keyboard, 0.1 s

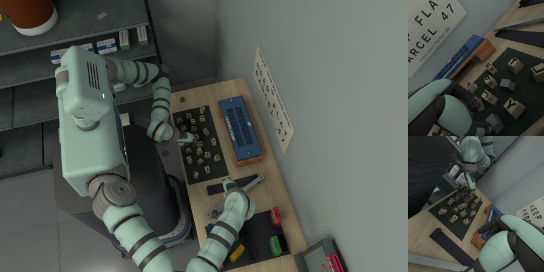R 36 1143 355, 0 100 1, -16 0 99, 60, tips 13 -11 103, 13 88 104, 5 36 63. L -120 1268 600, 0 100 -1, -96 0 -28, 16, tips 13 -20 105, 13 -59 105, 5 -37 63. Base. Camera 1321, -4 89 45, 100 4 0

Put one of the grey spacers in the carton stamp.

L> f3 w1 q1
